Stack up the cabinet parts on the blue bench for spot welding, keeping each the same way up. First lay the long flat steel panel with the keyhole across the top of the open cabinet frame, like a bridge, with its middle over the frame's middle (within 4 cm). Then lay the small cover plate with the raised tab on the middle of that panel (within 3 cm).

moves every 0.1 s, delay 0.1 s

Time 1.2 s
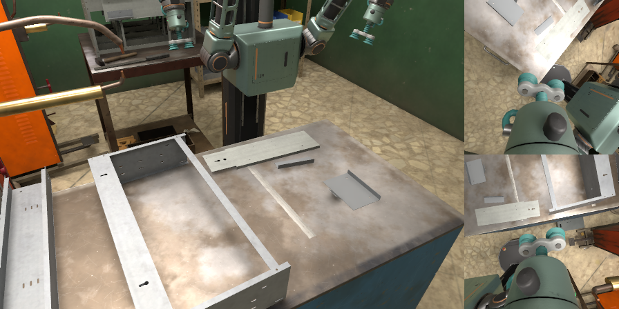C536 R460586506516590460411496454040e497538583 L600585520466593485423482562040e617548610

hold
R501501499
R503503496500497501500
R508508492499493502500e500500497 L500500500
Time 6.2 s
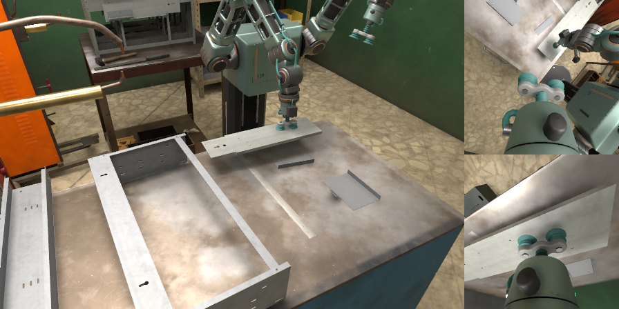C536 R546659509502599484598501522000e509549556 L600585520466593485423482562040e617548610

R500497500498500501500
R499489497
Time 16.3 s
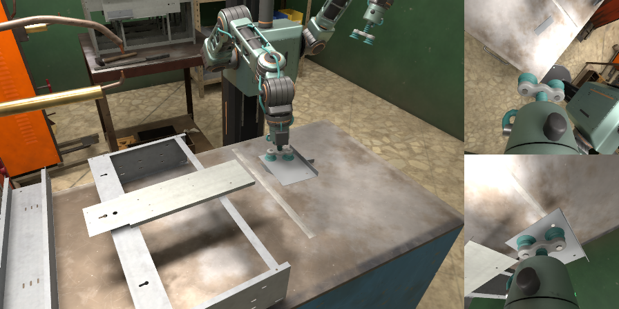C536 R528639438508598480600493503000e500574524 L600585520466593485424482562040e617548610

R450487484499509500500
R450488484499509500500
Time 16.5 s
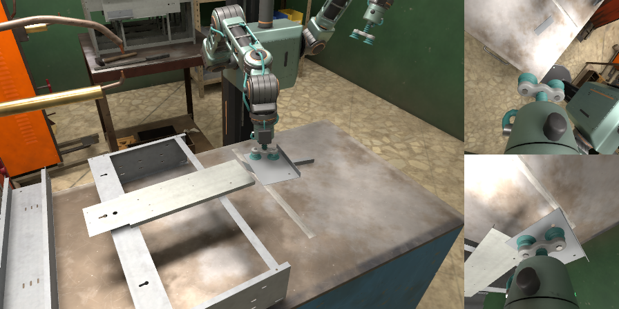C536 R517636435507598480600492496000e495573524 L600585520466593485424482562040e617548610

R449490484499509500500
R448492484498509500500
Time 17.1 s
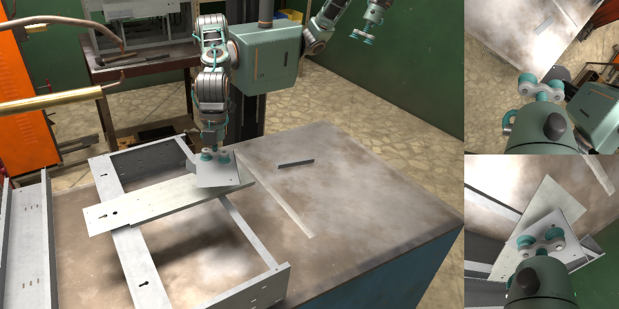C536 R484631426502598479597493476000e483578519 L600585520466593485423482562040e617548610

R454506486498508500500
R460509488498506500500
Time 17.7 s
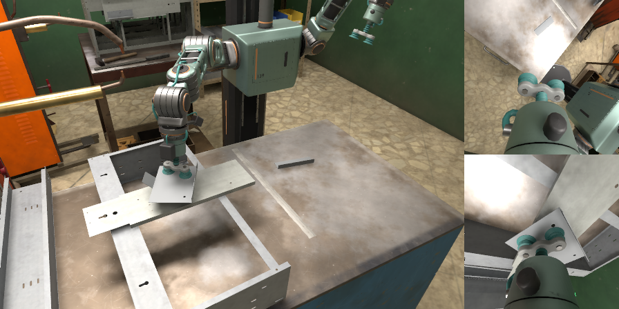C536 R462638419499598479594493465000e473592512 L600585520466593485423482562040e617548610

R499512499
R500509500
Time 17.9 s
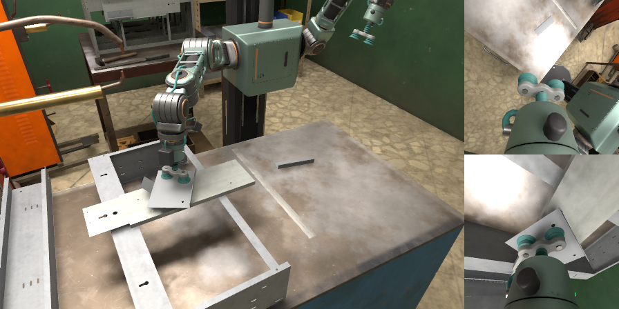C536 R461642419499598479593493465000e472593512 L600585520466593485423482562040e617548610

R500505499
hold
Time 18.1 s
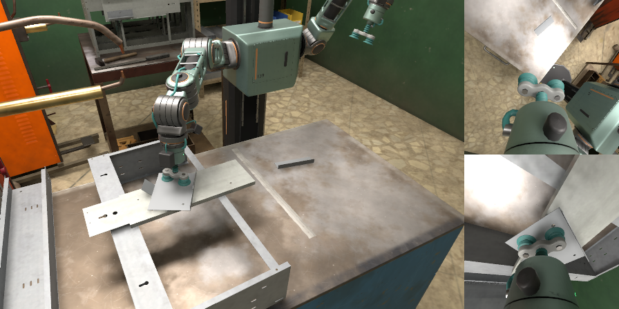C536 R462643419499598479593493465000e472593512 L600585520466593485423482562040e617548610

hold
R499503499
R499504499
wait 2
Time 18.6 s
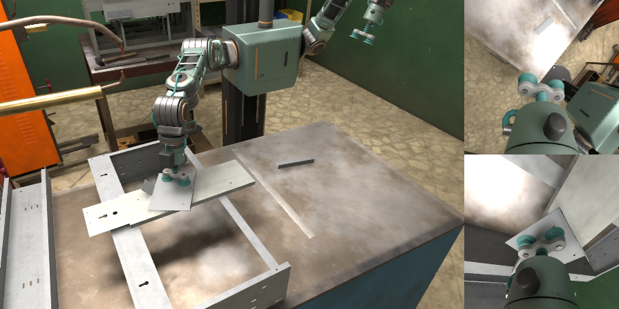C536 R462643419499598479593493465000e472593512 L600585521466593485423482562040e617548610

R500504498499500500530
hold
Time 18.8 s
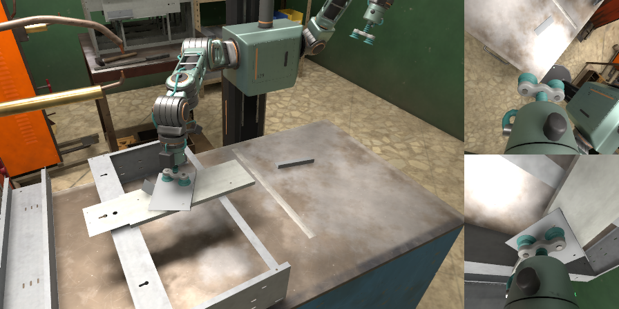C536 R462643419499598479593493465000e472593512 L600585521466593485423482562040e617548610

R500502498
R499500499
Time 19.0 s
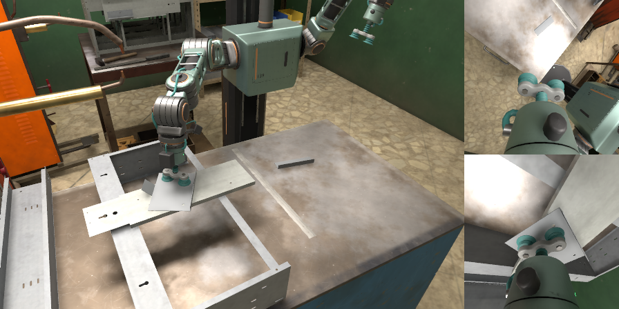C536 R462644419499598479593493465040e472594511 L600585521466593485424482562040e617548610

R500492500
R500485502
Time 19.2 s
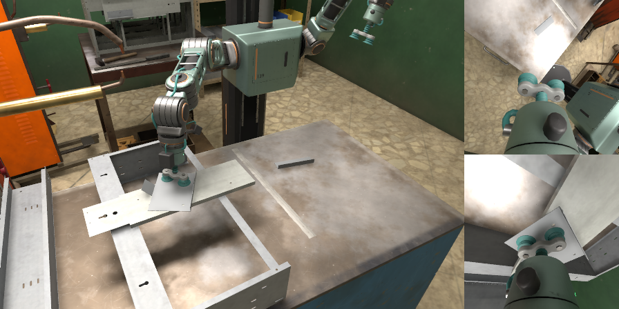C536 R461643419499598478593493465040e472593512 L600585520466593485423482562040e617548610

R501480505498500500500
R501478509497500501500
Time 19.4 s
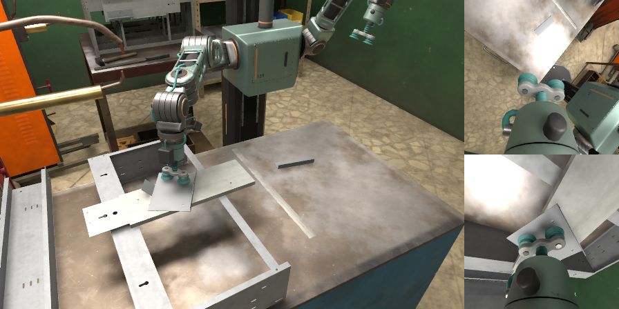C536 R461640419499598478593493465040e472592512 L600585520466593485423482562040e617548610

R501477512496500501500
R502479515495500501500
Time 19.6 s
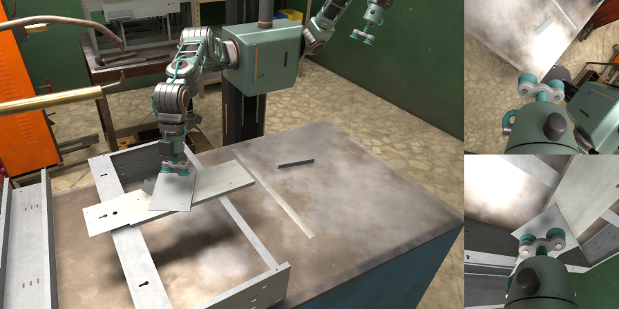C536 R462635421499597475594492466040e472586515 L600585520466593485424482562040e617548610

R502481517494500501500
R502482521493500501500
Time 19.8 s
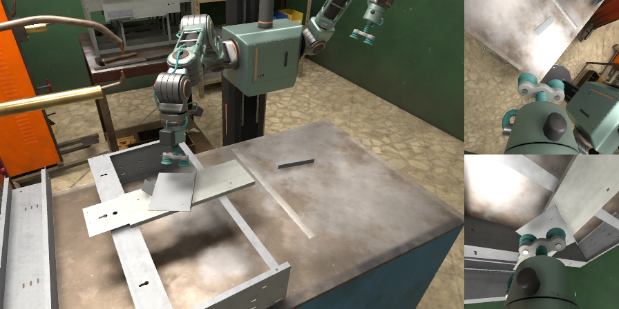C536 R462631425498596471594492466040e471578519 L600585520466593485423482562040e617548610

R502481525493500501500
R503481528493500501500
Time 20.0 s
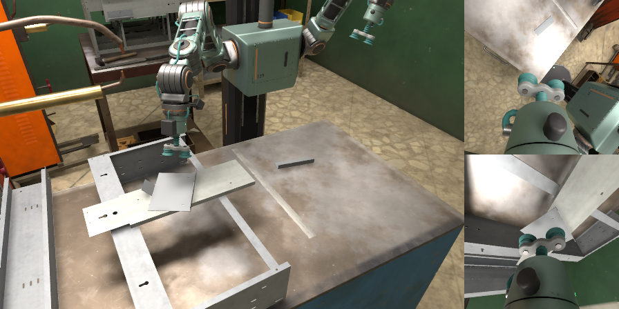C536 R463627429497594466594490466040e470570525 L600585520466593485424482562040e617548610

R503480531493501501500
R503480532494501501500
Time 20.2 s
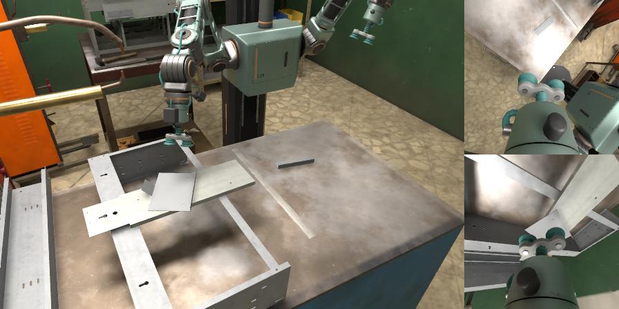C536 R463623436497592461594489467040e469562532 L600585520466593485424482562040e617548610

R503483527497500501500
R502488519
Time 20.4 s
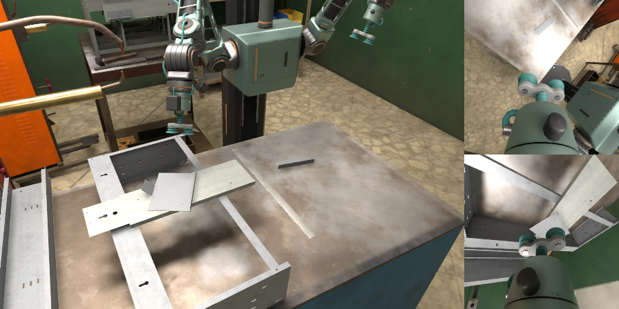C536 R464619442496590457594489467040e467555541 L600585520466593485424482562040e617548610

R501495509
hold
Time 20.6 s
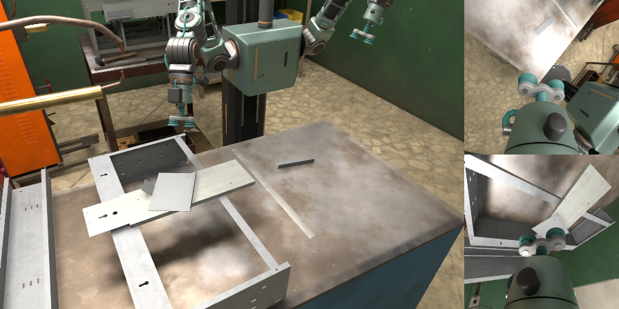C536 R464617446495590456594489467040e467552545 L600585521466593485424482562040e617548610

R500500500500500500500
hold
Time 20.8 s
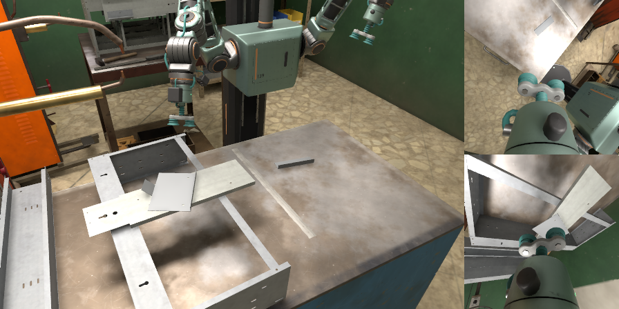C536 R464617446495590457594489467040e467551546 L600585520466593485423482562040e617548610

hold
hold
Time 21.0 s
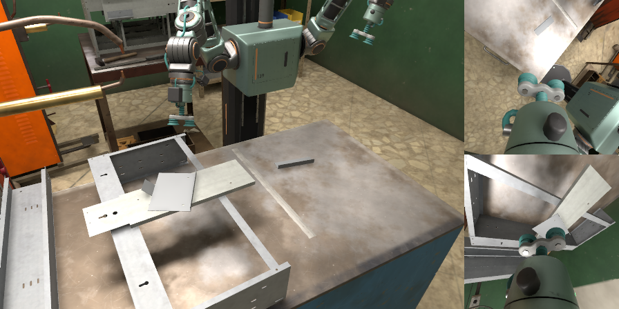C536 R464617446495590457594489467040e467551546 L600585520466593485423482562040e617548610

hold
hold
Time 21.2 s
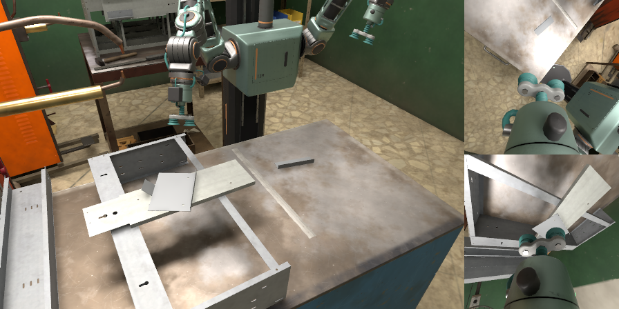C536 R464617446495590457594489467040e467551546 L600585520466593485423482562040e617548610

hold
hold
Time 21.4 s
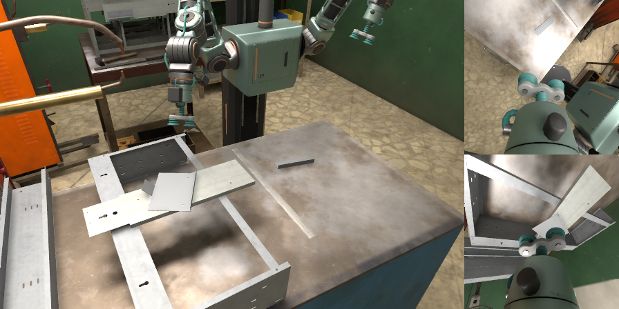C536 R464617446495590457594489467040e467551546 L600585520466593485423482562040e617548610

hold
hold
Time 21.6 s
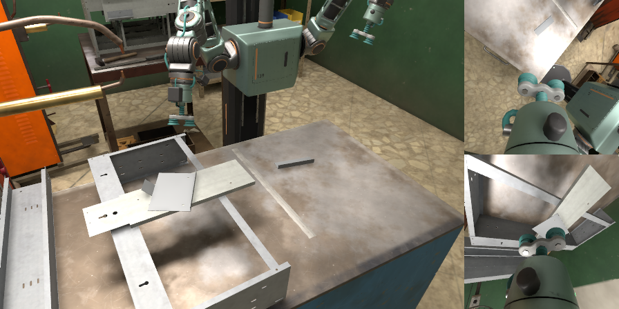C536 R464617446495590457594489467040e467551546 L600585520466593485423482562040e617548610

hold
hold
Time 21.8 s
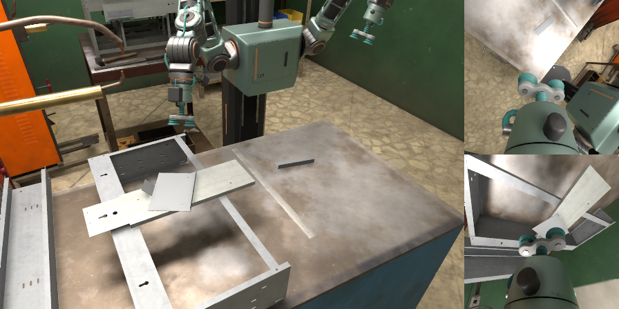C536 R464617446495590457594489467040e467551546 L600585520466593485423482562040e617548610

done
